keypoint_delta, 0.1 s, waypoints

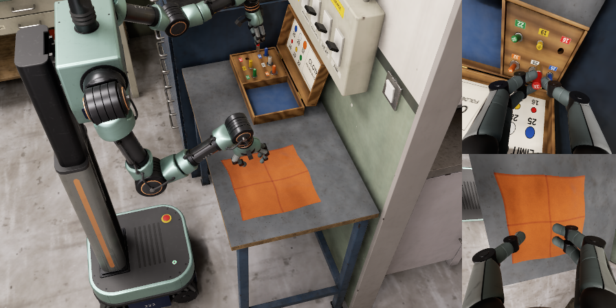R 32 1322 1098, 18 95 26, 94 -24 23, 43, tips 0 -31 145, 12 29 146, -12 29 146. L 69 1298 1728, 14 99 1, -46 6 89, 3, tips 0 10 145, 12 -10 146, -12 -9 147. Base. Camera 2267, -2 76 65, 100 3 0

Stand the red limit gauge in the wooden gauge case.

R500500499495501500504499502t500500500i500500500m500500500 L520500513500500501500500511t500489495i500507497m500508497 B500500500
